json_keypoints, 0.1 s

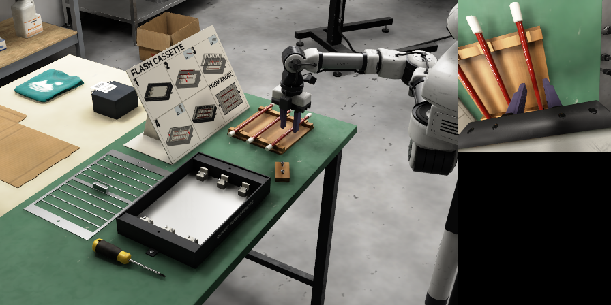R 714 -125 44, 0 0 -100, -100 0 0, 33. Base. Camera -103 1334 1020, 49 -68 -54, -81 -58 0
{"arm": {"points": [714.0, -124.5, 164.0, 740.5, -124.7, 44.0, 687.2, -124.7, 44.0]}, "base": [0.0, 0.0, 0.000]}

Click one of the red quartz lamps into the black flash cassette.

{"arm": {"points": [714.2, -124.9, 153.0, 740.5, -124.7, 32.9, 687.2, -124.8, 33.1]}}
